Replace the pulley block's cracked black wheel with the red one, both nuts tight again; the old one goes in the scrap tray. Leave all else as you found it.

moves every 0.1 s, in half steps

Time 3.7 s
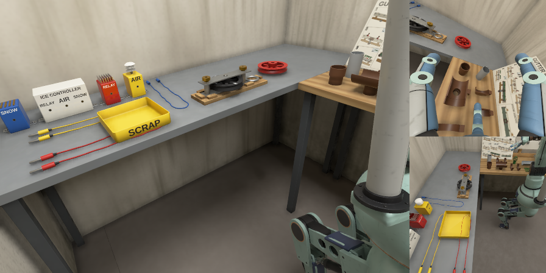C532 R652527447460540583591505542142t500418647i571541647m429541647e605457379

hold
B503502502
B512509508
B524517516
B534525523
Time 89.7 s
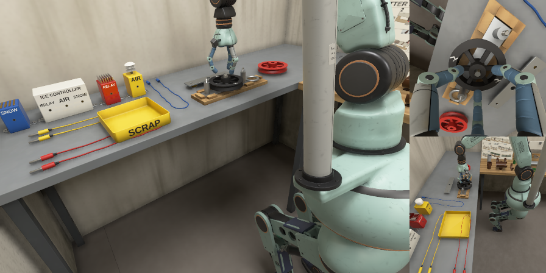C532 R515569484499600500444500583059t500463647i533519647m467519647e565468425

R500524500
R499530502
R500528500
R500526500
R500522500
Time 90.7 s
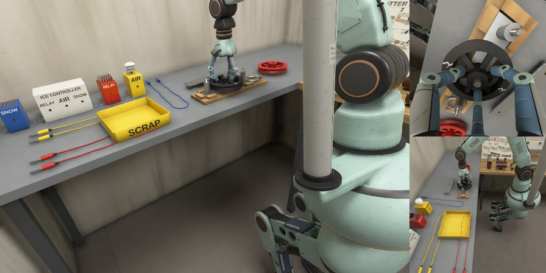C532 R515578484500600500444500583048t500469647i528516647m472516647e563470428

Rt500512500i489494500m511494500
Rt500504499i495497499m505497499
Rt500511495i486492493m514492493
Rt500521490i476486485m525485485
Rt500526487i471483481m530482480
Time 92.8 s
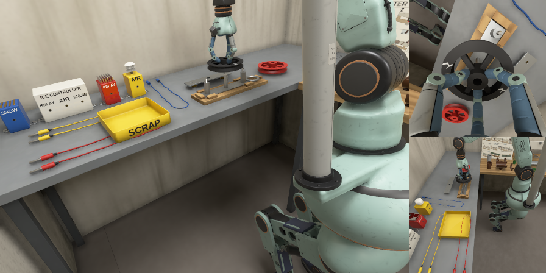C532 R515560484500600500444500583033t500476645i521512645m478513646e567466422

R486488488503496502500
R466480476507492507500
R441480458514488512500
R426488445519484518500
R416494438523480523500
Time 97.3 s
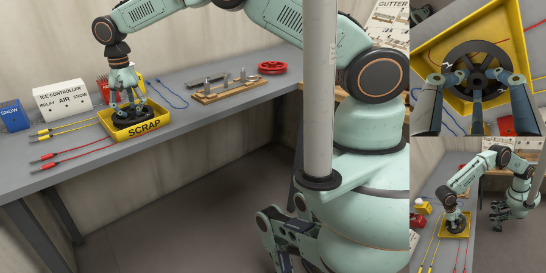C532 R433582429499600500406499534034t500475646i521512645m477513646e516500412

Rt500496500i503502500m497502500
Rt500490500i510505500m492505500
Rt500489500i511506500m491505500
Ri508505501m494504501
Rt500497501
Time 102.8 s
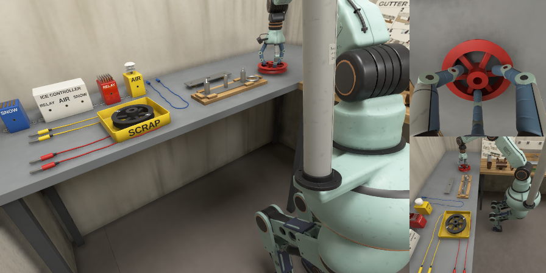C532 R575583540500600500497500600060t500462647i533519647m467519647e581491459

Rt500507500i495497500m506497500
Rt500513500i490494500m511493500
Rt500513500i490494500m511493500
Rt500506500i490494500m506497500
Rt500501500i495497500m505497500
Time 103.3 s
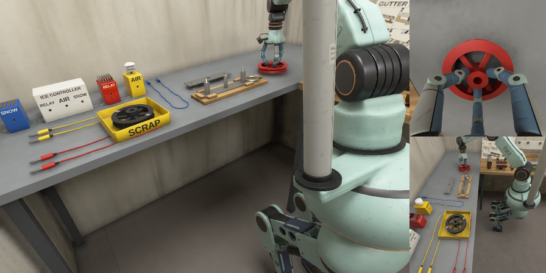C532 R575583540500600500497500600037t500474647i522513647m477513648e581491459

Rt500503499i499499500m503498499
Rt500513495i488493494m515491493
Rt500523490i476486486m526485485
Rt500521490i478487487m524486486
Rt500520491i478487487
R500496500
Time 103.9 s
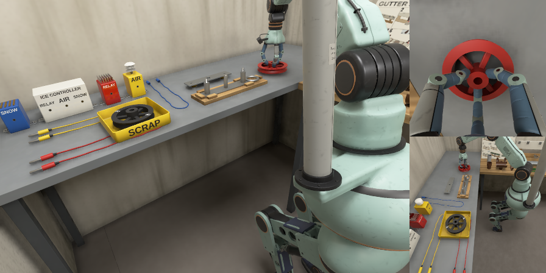C532 R575583540500600500497500600033t500476646i521513646m479513647e581491459

R500480500
R500462500t500521490i476486486m525484485
R500456500t500523488i473484483m528483482
R500458500t500526487i470483481m531481480
R500472500t500527486i469482479m532480478
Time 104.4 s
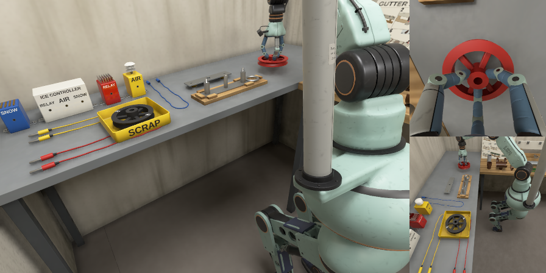C532 R575575540500600500497500600032t500476646i521513646m479513647e581489457

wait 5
R500498500
hold
hold
hold
R498472496502496501500
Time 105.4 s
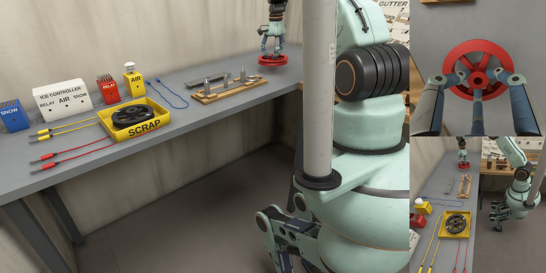C532 R575574540500600500497500600032t500476646i521513646m479512647e581489457

R493446493504490501500
R479426478512486501500
R460424460523484502500
R441442441531482505500
R427466426534480507500
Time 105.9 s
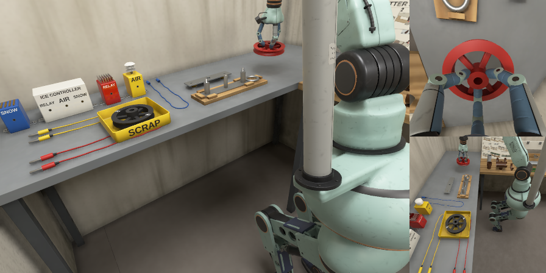C532 R566558532497599516484484597032t500476646i521513646m479512647e579473440

R423486421534482507500
R422494420531482507500
R422496423520480507500
R419498423507480505500
R420498426490480498500
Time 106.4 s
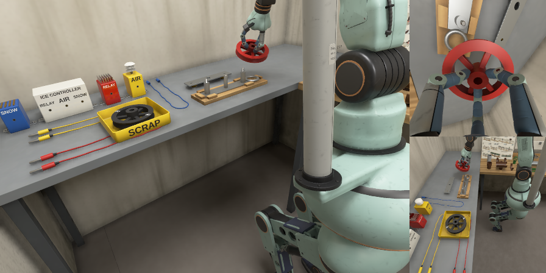C532 R544557511487592536468461587032t500476646i521512646m479512647e579461416

R420496429474482492500
R418496430466482486500
R416498428466480486500
R421502432469480485500
R427506436472482485500
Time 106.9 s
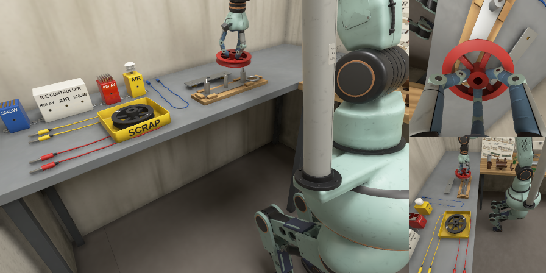C532 R522557491494599509450489586032t500476646i521512646m479512647e572463419

R449514454481488489500
R470520474490492493500
R488514489t500526486m531479478
hold
R500498500499500502500
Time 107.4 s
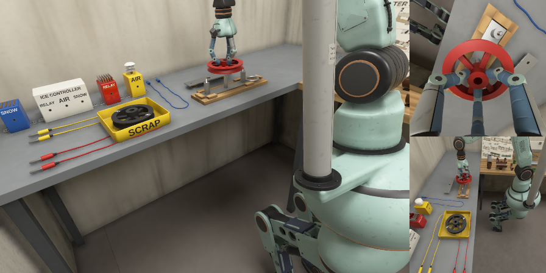C532 R515561484500600500444500583032t500476646i521513646m479512647e567466422

hold
hold
R500508500
R502520501
R502524501
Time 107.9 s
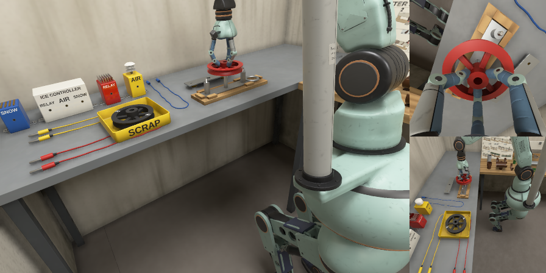C532 R515564484500600500444500583032t500476646i521513646m479512647e567466423

R500520500
R500522500
R501528498
R500534500
R500536500
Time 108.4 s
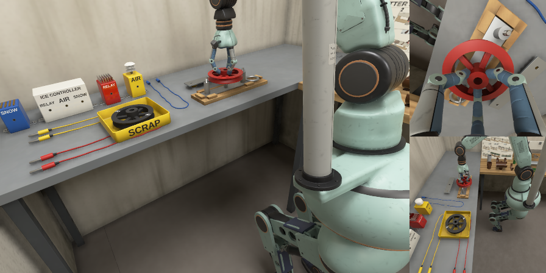C532 R515572484500600500444500583032t500476646i521513646m479512647e565468426

R500534500
R500528500
R501516498
hold
hold
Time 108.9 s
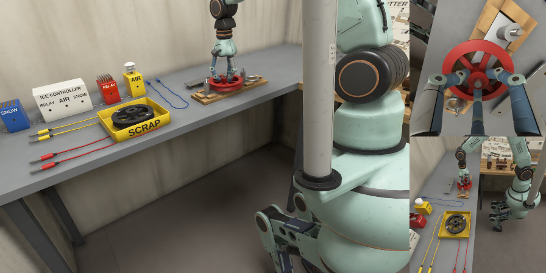C532 R515578484500600500444500583032t500476646i521513646m479512646e563470428

R500502500t500514494i483490491m517488491
Rt500500501i499500500m501500500
Rt500498500i502501500m498501500
Rt500496500i503502500m497502500
Rt500490499i508505500m491505500
Rt500487500i512506500m489506500
Rt500491500i508504500
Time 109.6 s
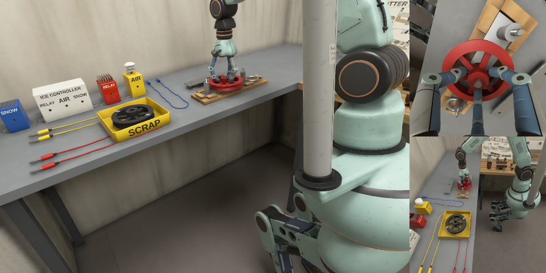C532 R515578484500600500444500583048t500468646i527516647m473516647e563470428

Rt500497500m496502500
hold
Rm501500500
R500488500t500488500i510506500m490506500
R500470500t500487500i511506500
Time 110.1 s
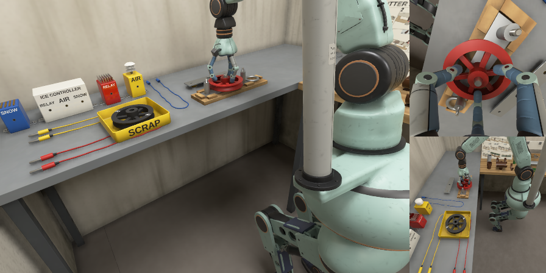C532 R515576484500600500444500583072t500456647i538522647m462522647e563470428

R495456511t500490500
R486448527i504502500
R473454549
R462470568
R455488581
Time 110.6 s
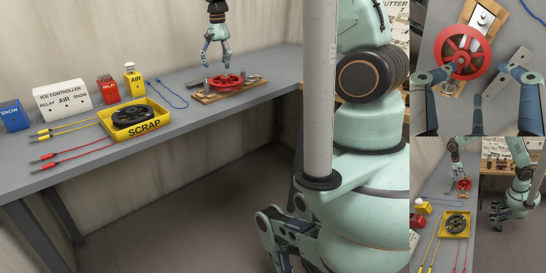C532 R508565496500600500444500583084t500450647i544525647m457525647e561473431

R454498583
R454508583
R456520579
R463538567
R473556549
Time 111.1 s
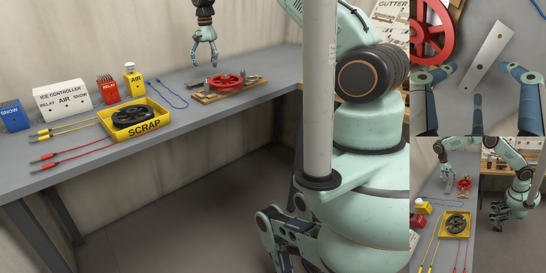C532 R497570515500600499444501583084t500450647i544525647m457525647e549492447

R484560530
R492546514
R498528503
R500512500
hold
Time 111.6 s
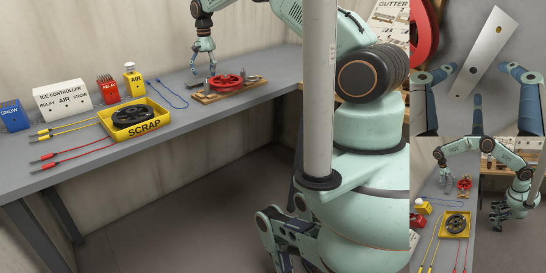C532 R495580519500600500444500583084t500450647i544525647m457525647e546500452

hold
hold
R500512500
R500526500
R500530500
R500530500
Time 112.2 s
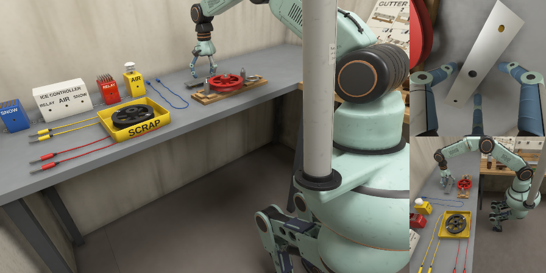C532 R495585519500600500444500583084t500450647i544525647m457525647e546501452

R501528498
R500522500
R500512500
hold
hold
Rt500506500i495497500m505497500
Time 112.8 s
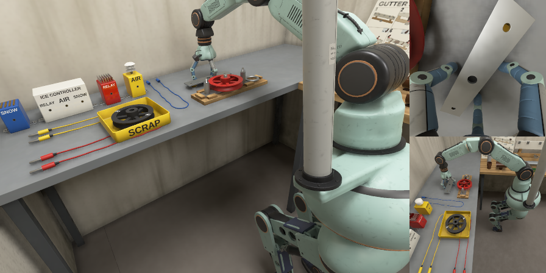C532 R495589519500600500444500583084t500450647i543525647m457525647e545502453

Rt500512500i490494500m510494500
Rt500512500i490494500m510494500
Rt500507500
Rt500503499i497498499m504498499
Rt500506498i493496498m507496498
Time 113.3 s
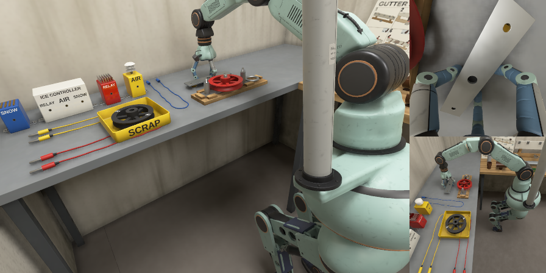C532 R495589519500600500444500583063t500459647i534520647m467520647e546502453

R500496500i494496498m506496498
R500478500t500509498i492495498m507495498
R500458500
R500450500
R500454500
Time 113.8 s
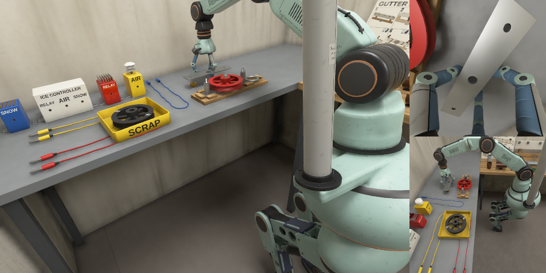C532 R495582519500600500444500583056t500460646i529519645m471519646e546500452

R500470500
hold
hold
hold
R503474495
R509450484
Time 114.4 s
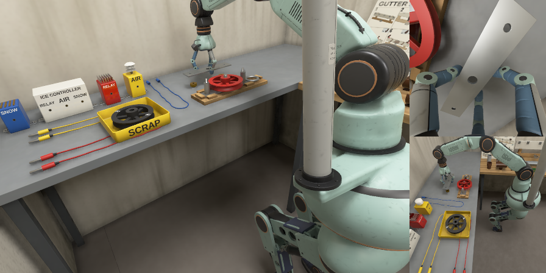C532 R495578519500600500444500583056t500460646i528519645m472519646e547498451

R523442457
R538450429
R546466410
R551486404
R551500406
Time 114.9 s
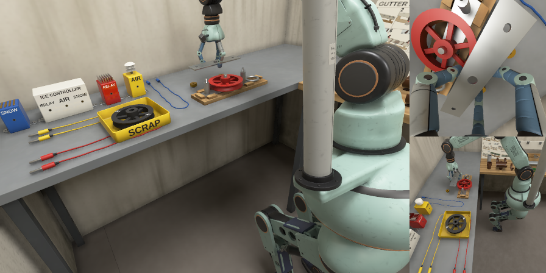C532 R505568500499600501444499583056t500461646i528519645m472519646e557477436

R546508415
R531516439
R519522467
R508516489
R501504498
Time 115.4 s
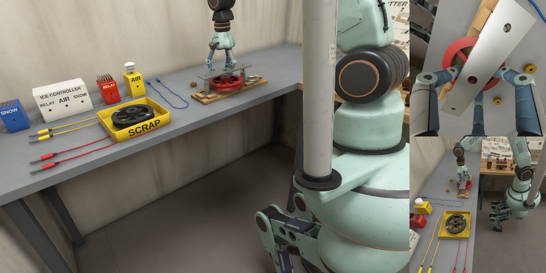C532 R513572486499600500444499583056t500461646i528519645m472519646e563469427

hold
hold
R500504500
R500512500
R500514500
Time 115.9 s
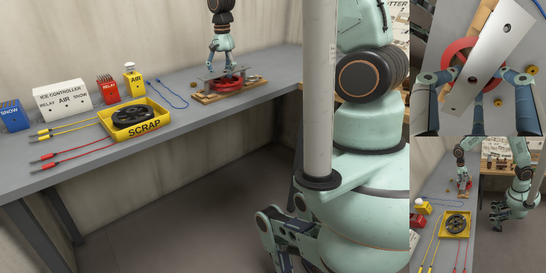C532 R513574486499600500444500583055t500461646i528519645m472519646e563470428

R500514500
R500514500
R500512500
R501506498
hold
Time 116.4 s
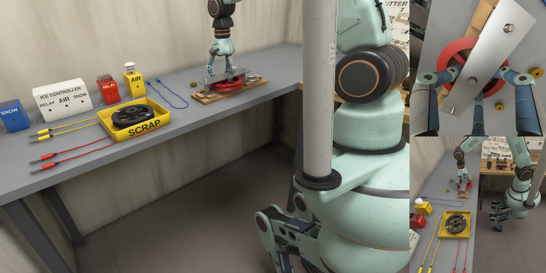C532 R513578486500600500444500583055t500461646i528519645m472519646e562471429

R500498500
hold
R500500500t500508499
Rt500504499i501497500m499498500
R500498500t500498500i507501501m493501501
R500496500t500494500i511503501m489504501
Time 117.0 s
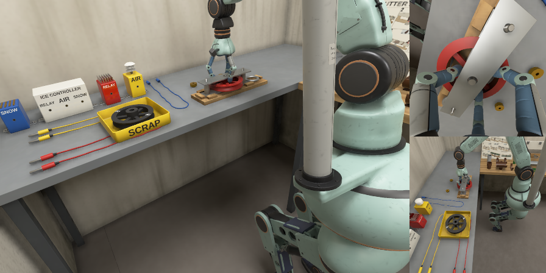C532 R513578486500600500444500583058t500460646i529520646m470519646e562471429

R500494500t500496500m491503501
Rt500490500i513506500m487506500
Rt500493500i508504500m492504500
Rm496502500
Ri501500500
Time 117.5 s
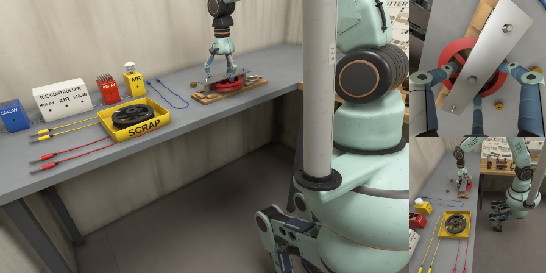C532 R513577486500600500444500583084t500450646i544525646m457525647e562471429

Rm499500500
R500498500t500506500i495497500m505497500
R500480500500498500500t500512500i489494500m510494500
R499458504500492500500t500512500m510494500
R500444524500470500500t500511500i490494500m510494500
R500444552500448500500t500510498i487493497m513493497
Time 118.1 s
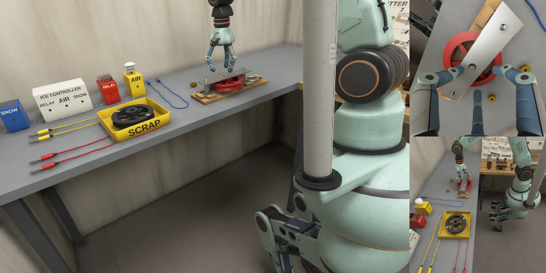C532 R513567489500600500432500573057t500464646i532518646m468518647e563470428

R501462579500434500500t500525491i470483486m531483486
R499480595500428500500t500505499i494497499m507496498
R499496602500430500500t500493503i509505504m491505504
R498504604500428500500
R500522598502428501500
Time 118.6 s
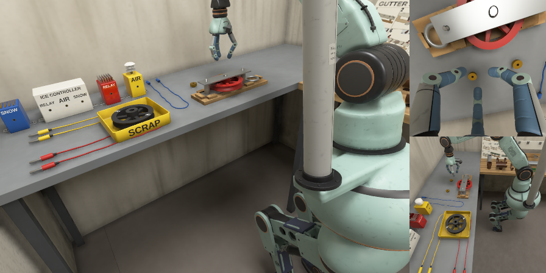C532 R513564516500600499401500514048t500467646i528516646m473516646e558482443

R499540588502428501500
R500560566503432500500
R499576543503436500500
R501564520502454501500
R500546507502472501500
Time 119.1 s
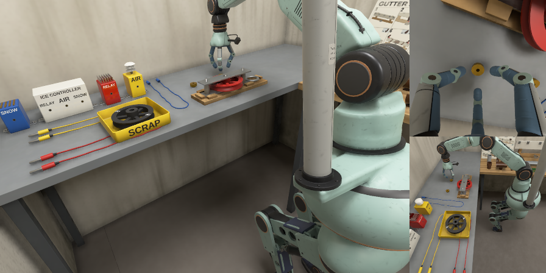C532 R513580529500600499408500461051t500466647i530517646m471517647e554498455

R500524500502486501500
hold
hold
R498516499t500503500i497498500m503498500
R498530499t500509498i489494497m511493497
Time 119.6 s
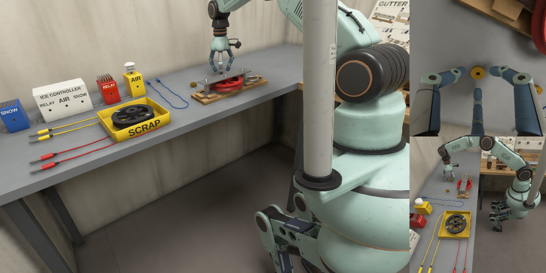C532 R512584529500600500409500458048t500468647i528516646m472516647e554499456

R498534499t500502500i497498500m502499500
R500528500t500511496i487492495m514492494
R500516500t500497501i503502501m496502501
R500506500
Ri507505503m492505503
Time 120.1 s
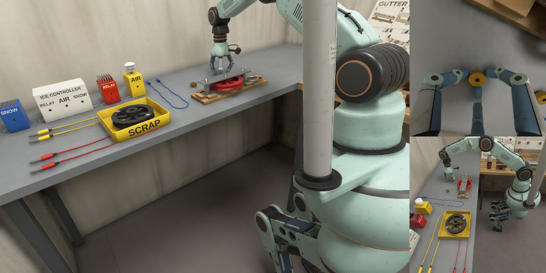C532 R512589529500600500409500458039t500471646i523513645m477513646e553501457

Rt500503500i498499501m502499501
Rt500505500i497498500
Rt500505500i496497500
Rt500504500i496497500m505497500
Rt500504500i496498500
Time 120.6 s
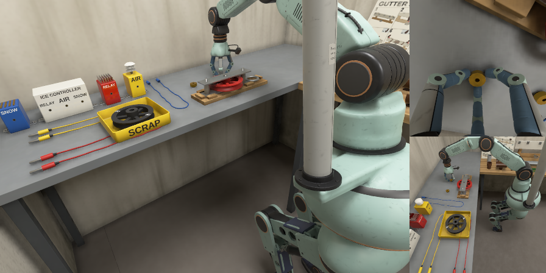C532 R512589529500600500409500458031t500476646i521512647m480512647e553501457

Rt500505499i494497498m506497498
Rt500515493i481489490m519489489
Rt500524487i471483480m529483479
Ri473484481m528484481
Ri474484482m527485482
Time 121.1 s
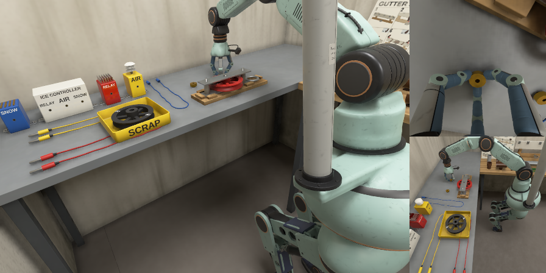C532 R512589529500600500409500458025t500479645i517511645m482509645e553501457

Rt500523487i473483481m529484480
Rt500524487i472482480m531484479
Rt500525486i471482479m531484478
R500488500500498500500
R500470500500494500500
R501446498500480500500
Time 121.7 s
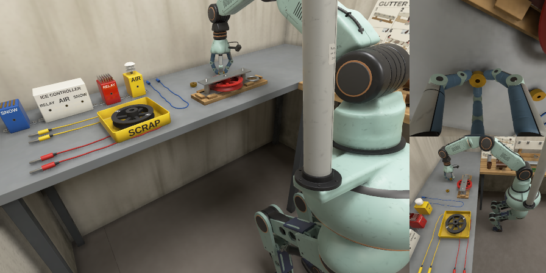C532 R512585529500600500411500454025t500480645i517511645m482510645e554500456

R503426495500456500500
R509414487500438500500
R517412473500432500500
R527424458500432500500
R539442442500430500500
